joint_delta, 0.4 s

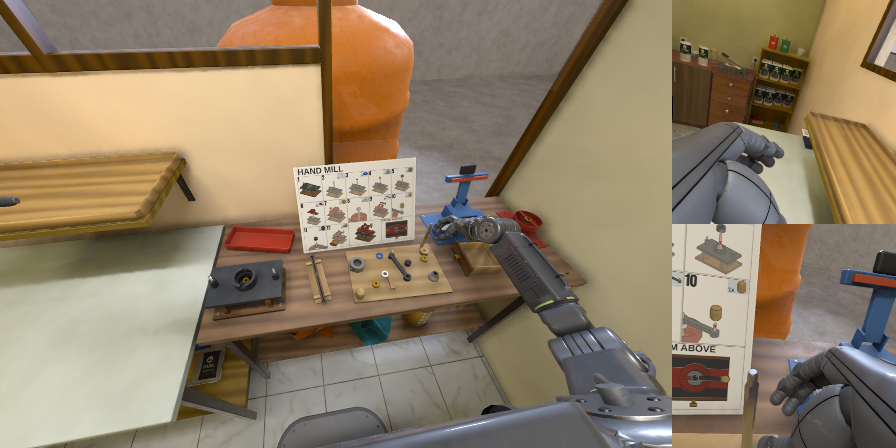R joints 15 48 -8 79 60 -47 28, 574 -422 106, 21 45 -87, 91 -42 0, 25, tips 12 20 105, 20 58 105, 5 58 105, -8 34 56, -18 33 50. L joints 13 142 -4 142 -111 78 5, 398 419 482, 79 25 -56, 30 -95 0, 81, tips 13 10 103, 18 -89 104, 3 -89 105, -11 -90 102, -24 -88 86. Torso joints 776. Base. Head -9 46. Camera 132 -13 668, 69 -10 -72, -15 -99 0

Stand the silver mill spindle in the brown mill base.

R528458472461465522498501t500501500i500500500m500500500r500500499l500500500 L501500500500500500500500 B500500500
